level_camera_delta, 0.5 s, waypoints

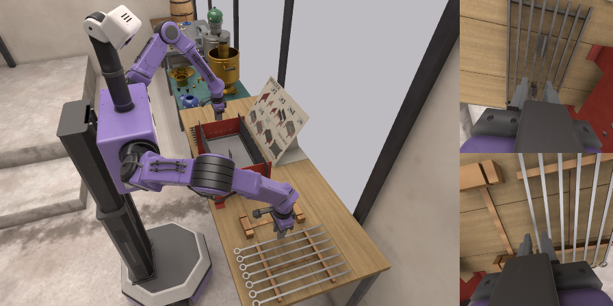R 156 922 575, 1 100 0, 31 0 -95, 21. L -87 904 1264, 0 100 0, 30 0 -95, 34. Base. Camera 991, -2 67 74, 100 3 0

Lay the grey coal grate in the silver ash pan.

R500500500500500500500 L500570501500500499500 B500500500
